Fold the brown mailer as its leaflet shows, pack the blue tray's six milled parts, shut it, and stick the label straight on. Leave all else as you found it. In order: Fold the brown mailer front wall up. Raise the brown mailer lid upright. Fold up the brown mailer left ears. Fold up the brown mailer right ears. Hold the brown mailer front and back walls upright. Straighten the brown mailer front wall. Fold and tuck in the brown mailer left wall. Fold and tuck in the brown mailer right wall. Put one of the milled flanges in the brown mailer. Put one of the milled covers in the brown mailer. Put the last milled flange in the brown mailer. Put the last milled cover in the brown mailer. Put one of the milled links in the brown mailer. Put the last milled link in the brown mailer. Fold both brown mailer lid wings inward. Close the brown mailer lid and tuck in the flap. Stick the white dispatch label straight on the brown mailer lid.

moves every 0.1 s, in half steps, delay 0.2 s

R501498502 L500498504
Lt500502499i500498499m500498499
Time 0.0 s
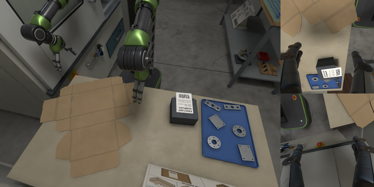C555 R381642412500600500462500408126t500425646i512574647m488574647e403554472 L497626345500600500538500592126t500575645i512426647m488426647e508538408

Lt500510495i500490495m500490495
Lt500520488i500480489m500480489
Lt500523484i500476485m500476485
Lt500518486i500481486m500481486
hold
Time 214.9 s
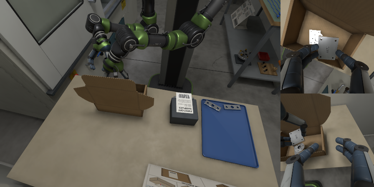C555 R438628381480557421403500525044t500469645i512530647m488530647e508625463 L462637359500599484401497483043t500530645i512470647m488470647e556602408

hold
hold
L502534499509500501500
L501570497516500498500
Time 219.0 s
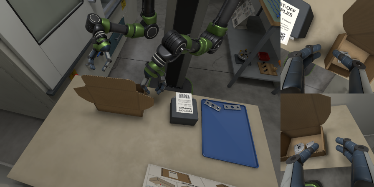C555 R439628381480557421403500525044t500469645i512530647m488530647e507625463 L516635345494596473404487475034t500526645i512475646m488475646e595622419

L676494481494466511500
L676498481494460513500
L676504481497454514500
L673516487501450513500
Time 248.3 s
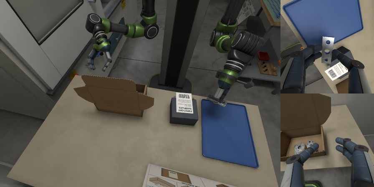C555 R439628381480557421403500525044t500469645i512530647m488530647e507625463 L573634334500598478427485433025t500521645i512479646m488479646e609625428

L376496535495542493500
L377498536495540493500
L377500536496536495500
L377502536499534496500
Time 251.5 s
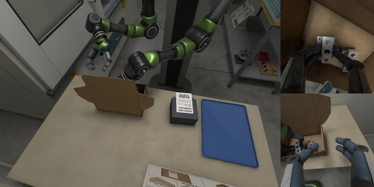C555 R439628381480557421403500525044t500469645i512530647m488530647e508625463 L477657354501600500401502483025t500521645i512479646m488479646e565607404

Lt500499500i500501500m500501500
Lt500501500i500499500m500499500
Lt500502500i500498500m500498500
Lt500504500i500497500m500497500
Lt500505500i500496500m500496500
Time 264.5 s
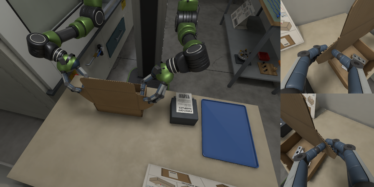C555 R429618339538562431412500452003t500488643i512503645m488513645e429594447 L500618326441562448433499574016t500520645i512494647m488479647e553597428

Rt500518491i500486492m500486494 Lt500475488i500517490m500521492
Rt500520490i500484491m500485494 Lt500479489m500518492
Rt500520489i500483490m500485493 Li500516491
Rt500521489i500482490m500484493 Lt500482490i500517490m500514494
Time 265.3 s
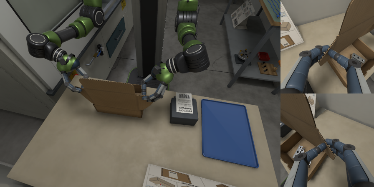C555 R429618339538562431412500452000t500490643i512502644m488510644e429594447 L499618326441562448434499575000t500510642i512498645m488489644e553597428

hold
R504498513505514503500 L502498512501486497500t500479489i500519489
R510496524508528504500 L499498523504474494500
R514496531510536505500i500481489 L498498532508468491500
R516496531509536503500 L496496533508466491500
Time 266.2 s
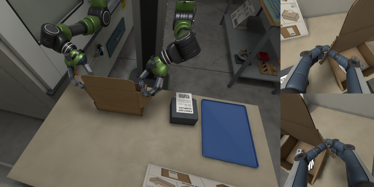C555 R432618345516569429402500479000t500491642i512502644m488511645e437601459 L499618333460569439416500555000t500509642i512498645m488489645e552601439

R527498512503532501500i500480489 L479498519504466499500t500481490i500521488m500516493
R528498510502532499500i500479488 L477498520500466500500
R529498505500534500500m500485493 L476498516500466500500i500523487
R528498503500536500500 L475500514500466500500
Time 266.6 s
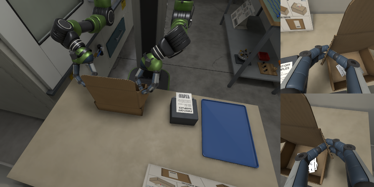C555 R434618347503570429400500496000t500491643i512503645m488509644e440603464 L497618335473571435408500538000t500508642i512497645m488490644e551603444

R528500502500536500500i500477487m500487494 L476500510500464500500i500524486m500512495
R527500500500534500500 L476500510500466500500
R521500500500524500500 L482500508500476500500
Ri500476486m500490495 L487500506
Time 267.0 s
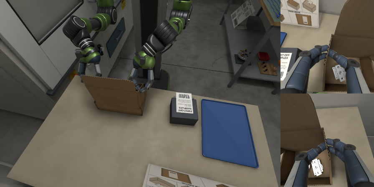C555 R438618347485571431402500522000t500491643i512504645m488507644e445604470 L494618337490571430401500514000t500508642i512496645m488493644e549604449

R509500501 Li500526485m500509496
hold
hold
hold
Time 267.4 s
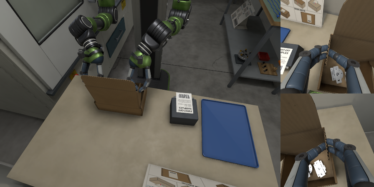C555 R439618347480570432404500528000t500491643i512504645m488506644e446605471 L493618337494571429400500508000t500509642i512496645m488493644e548604450

R511500507498498501500 L490500509498502501500
R514502512496500501500 L488502516494500500500
R517504520492498502500i500475485 L488504523492502501500
R516506524488498502500 L490508528488504502500i500527483m500508496
R516510531482494504500 L492512534482506504500
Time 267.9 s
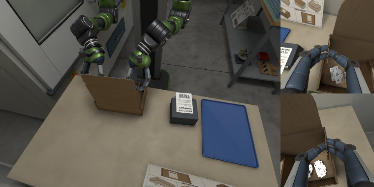C555 R440618348479568430404501529000t500491643i512505645m488506644e446605474 L492618338495568427400500507000t500509643i512495646m488494644e549605453

R516516535477492505500i500473484m500491496 L496516539476508504500
R515524541468490506500 L500524544470510504500i500529482m500507497
R515530546465490507500 L501530548464510505500
R515538548461490509500 L500538552459510505500
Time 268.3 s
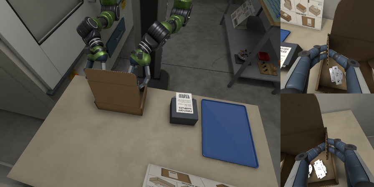C555 R442620354479557420404502526000t500492643i512506645m488506644e448606486 L493620344491557418400498510000t500508642i512494646m488494643e554606463

R515544548459492509500 L500544551459508505500t500482490i500529484
R515550546461494509500i500473485m500493497 L499548549460506507500
R515554539463498508500 L500552544462504506500i500528485m500506498
R512552532470498505500 L499550536468502506500
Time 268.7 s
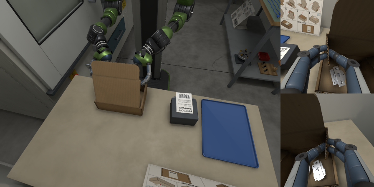C555 R443625361480533408403503523000t500491643i512507645m488506644e451605502 L494625352486534407401497514000t500508643i512493646m488494643e561606476

R510548524474498504500 L500546525476502504500
R510544518478498505500 L498542520480502502500i500531482m500505497
R509544514478498505500i500472484 L495546518479502500500
R511548513478496505500 L495548516475504502500
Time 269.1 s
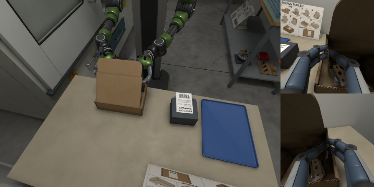C555 R444632367478515404403505523000t500492643i512506645m488506644e451604507 L495632357485516402401495514000t500508643i512493645m488494644e564605481

R509548514477496505500i500473485 L497548516475502502500i500528484m500504498
R507534508483498506500 L499534509482500502500i500530483
Ri500471484 L497518505i500531481
Ri500470483 Li500532480
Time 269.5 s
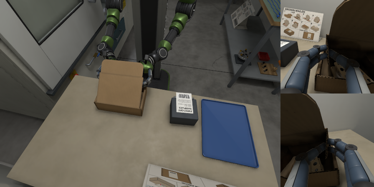C555 R444639369479501402402505521000t500492643i512507645m488506644e451605505 L495639360485501401401495515000t500508643i512493645m488494644e564605479

L494502502499502498500
L494502502
hold
Rt500515492i500476487m500495498 Lt500485492i500525487m500503499
Rt500506497i500490496m500498499 Lt500494498i500511496m500501500
Rt500499500i500500501m500501500 Lt500501500i500500501m500499500
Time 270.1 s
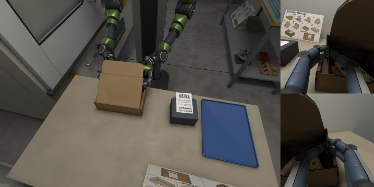C555 R444639369478499402403505522000t500492643i512506645m488506644e451605505 L495639360485500401401495515000t500508643i512493645m488494644e564605479

Rt500498500i500501500m500502500 Lt500502500i500499500m500498500
Rt500497500i500502500m500503500 Lt500503499i500498499m500497499
Rt500496500i500502499m500504500 Lt500504500i500498499m500496500
Rt500491501i500509500m500511501 Lt500508501i500490499m500490501
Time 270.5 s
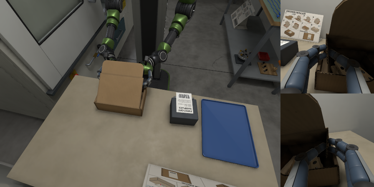C555 R445640369479500402402505521003t500489643i512511646m488509645e451605505 L495640360485500401401495515003t500511643i512489646m488491644e564605479

Rt500492501i500511500m500512501 Lt500508502i500489500m500488502
Rt500493501i500511500m500512501 Lt500507502i500490500m500488502
Rt500496501i500505500m500506501 Li500496500m500493501
R501498504500498500500i500500501m500501501 L501498502500502500500t500503501i500500501m500499501
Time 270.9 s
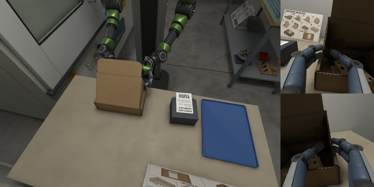C555 R445640369479500402402504521022t500481644i512520646m488520646e451605505 L495640360485500401401495515021t500518644i512480646m488481646e564605479

R499492517503488501500m500498501 L506492513501512497500m500502500
R496486533508478504500 L513486527506524494500
R488482542514468506500i500499500m500498500 L524482536511532490500i500501500
R479482545519464506500 L534482535515534489500m500501500
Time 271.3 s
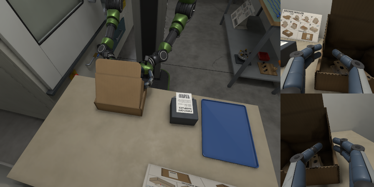C555 R445639370483501401401504517027t500478645i512522647m488522647e451605506 L495639361480501402402496520027t500522645i512478647m488478647e564605479

R464482537525466505500 L545482523519534488500
R447478525528470503500 L555480507525532486500
R439470511533476504500 L559474494531524484500
R440464503537484505500 L557466482536516482500
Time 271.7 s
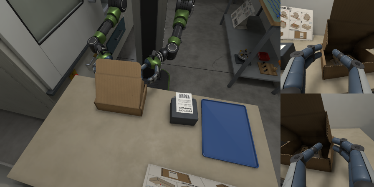C555 R440636378506515401400500494026t500478645i512521647m488521647e457604506 L502635366458514410409500542026t500522646i512479647m488479646e563604489

R446456494541492504500 L549456476538508481500
R451450491542496505500 L544450473537504479500
R456446487542500505500 L538448473537500479500
R460446486542502507500 L534448474537498479500
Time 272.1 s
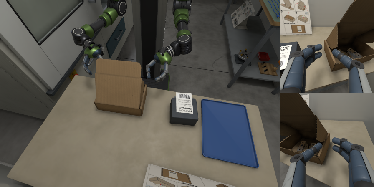C555 R430629378513539409401500486026t500478645i512521647m488521647e455606497 L511629363455538419413500549026t500522646i512479647m488479646e558605485

R471460488533502504500 L525460479529496484500
R486478494518502503500 L513478489
R496492501
L501496504502500499500
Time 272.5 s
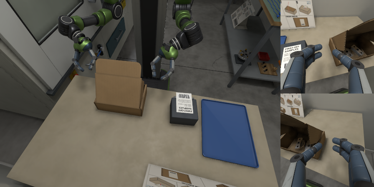C555 R425623376511556418401500487026t500478645i512521647m488521647e450606490 L516623359460556427412500548026t500522646i512479647m488479646e557606477

hold
hold
hold
hold
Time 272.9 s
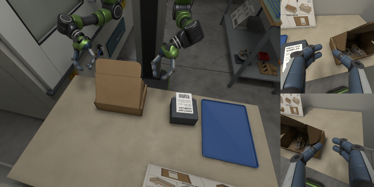C555 R424622377511557419401500487026t500478645i512521647m488521647e449606489 L516622359461557428412500548026t500522646i512479647m488479646e557606476

hold
R500498500
hold
hold
hold
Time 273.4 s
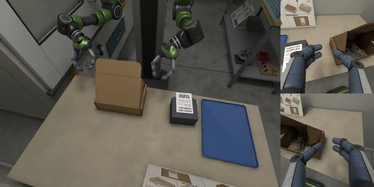C555 R424622376511557419401500487026t500478645i512521647m488521647e449606489 L516622359461557428412500548026t500522646i512479647m488479646e557606475

R496496480513508500500t500494501i500505500m500506500 L497484530497506490500t500504500i500496500m500496500
R491490459527514500500t500485501i500514500m500514500 L491470557493512479500
R490486442536520501500t500479500i500521500m500521500 L483468564486518464500i500497500
R491486440540520500500 L475478554483524455500
R496488436540520500500 L470488537480526450500
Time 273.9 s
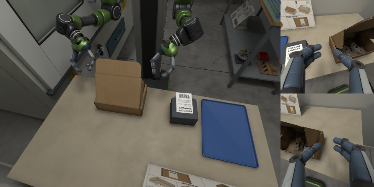C555 R424622373508563422400501491037t500472646i512527647m488527647e447606486 L516620363462558428414506550031t500525646i512476647m488476646e558606478

R499486433540518500500 L470490524478526446500
R506488429540518500500 L470490516476526447500
R515488424540516500500 L470486512476526447500
R534492416540512502500 L470482510475526447500
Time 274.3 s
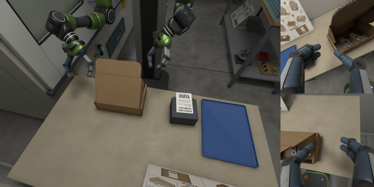C555 R422620361500580440400502504069t500457645i512543647m488542647e439604470 L511617371469560426429536560034t500526646i512475647m488475646e560605481

R549494411540508500500 L466478507473526448500
R570502410535500499500 L464472505471524449500
R584508416531494498500 L459466503471522449500
R594522427525492498500 L449458500469520449500
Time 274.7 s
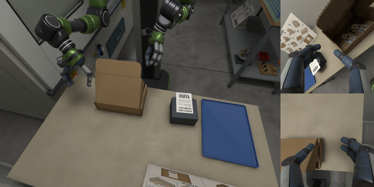C555 R428620345496594465401500513070t500456645i512543647m488543647e436593442 L504614372476555420460569560034t500526646i512475647m488475646e561606476

R595536438520492498500 L439452499469520451500
R594554453514492498500 L427450496470516459500
R592568466510492499500 L420454492474512466500
R585584483506494500500 L416464487482508476500
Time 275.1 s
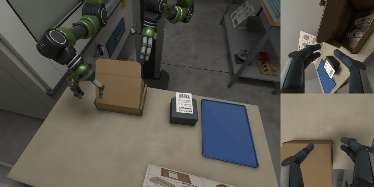C555 R444625331498598481400500508070t500456645i512543647m488543647e440583427 L495606372481545413492588547034t500526646i512475647m488475646e556606468

R576586494504498499500 L417474483489506485500
R551562500 L443484487
R524530503 L471492495
L494496502498500501500
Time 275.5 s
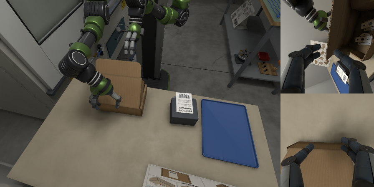C555 R458638328499599486400500505070t500456645i512543647m488543647e445580423 L482600370483538409506592538034t500526646i512475647m488475646e548606461

L501498504
hold
R501498502
hold
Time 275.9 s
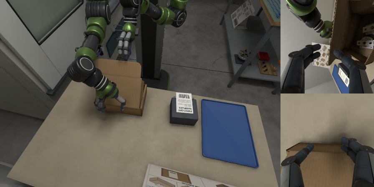C555 R461642328500599486400500505070t500456645i512543647m488543647e446580423 L478599369483537409507593537034t500526646i512475647m488475646e546605460

R502506506 L500506494
R502520512 L497520484
R504532518 L496530476
R503538522 L495536472500502500500
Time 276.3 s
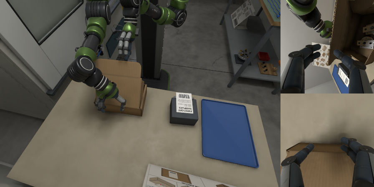C555 R461642328500599485400500505070t500456645i512543647m488543647e446580424 L478600368483537409507593537034t500526646i512475647m488475646e546605459

R504532518 L497530478
R502518512 L498518488
hold
hold
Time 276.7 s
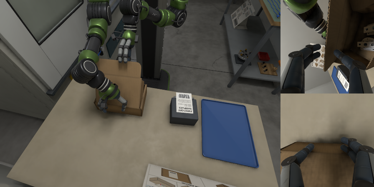C555 R461649331500599485400500505070t500456645i512543647m488543647e447583426 L477606363482537409507593537034t500526646i512475647m488475646e545605459

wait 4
R501498504
hold
Rt500499500
hold
hold
Lt500495500i500506500m500505500
hold
Lt500495500i500506500m500505500
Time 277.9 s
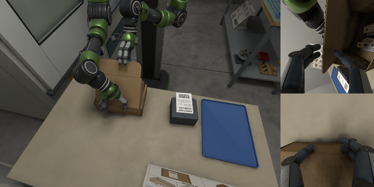C555 R461649331500599486400500506070t500456645i512543647m488543647e447583426 L477606363482537409507593537034t500526646i512475647m488475646e546605459

Lt500495500i500506500m500505500
Lt500495500i500506500m500505500
Lt500495500i500506500m500505500
Lt500495500i500506500m500505500
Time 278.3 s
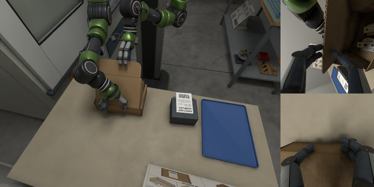C555 R461649331500599486400500506070t500456645i512543647m488543647e447583426 L477606363482537409507593537020t500519646i512483647m488481647e546605459

Lt500495500i500506500m500505500
Lt500495500i500506500m500505500
Lt500495500i500506500m500505500
Lt500499500i500505499m500505500
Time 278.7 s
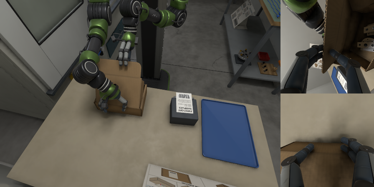C555 R461649331500599486400500506070t500456645i512543647m488543647e447583426 L477606363482537409507593537007t500513646i512490647m488487647e546605459

Li500501499m500505500
Lt500498499i500503499m500501500
Lt500486494i500511495m500507496
Lt500477488i500519491m500515492
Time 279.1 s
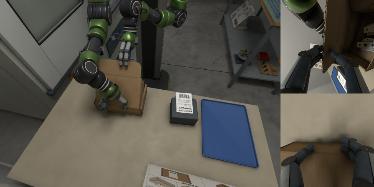C555 R461649331500599486400500506070t500456645i512543647m488543647e447583426 L477606363482537409507593537003t500512646i512492647m488492647e546605459

Lt500471483i500524487m500521489
L501500504488500502500i500524487
L502504506470500505500t500474484m500520489
L503510510454500508500t500475485
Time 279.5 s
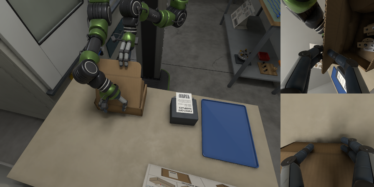C555 R461649331500599486400500506070t500456645i512543647m488543647e447583426 L477607363482537409507593537000t500508644i512493647m488493646e545605459

L504512513446500509500m500521489
L505514515444500510500
Rt500501500 L505518515444500510500
L503522516446500509500i500526485m500522487
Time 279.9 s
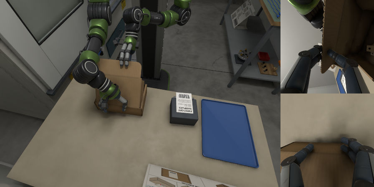C555 R461649331500599485400500506071t500455645i512543647m488543647e447583426 L477608364481507402502600507000t500508644i512492648m488492647e556606467

L502528520444500510500
L502538527452502509500
L502552533465504507500
L505564536480502502500
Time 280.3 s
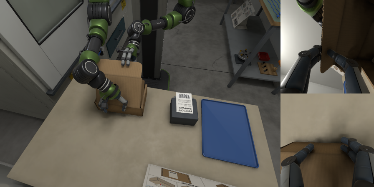C555 R461649331500599486400500506070t500456645i512543647m488543647e447583426 L478613367482475405495597476000t500508644i512492648m488491647e562606471

L505574534494502500500t500477487m500523487
L505586523506500498500
L504594511512500498500
Rt500499500 L503580501514498498500
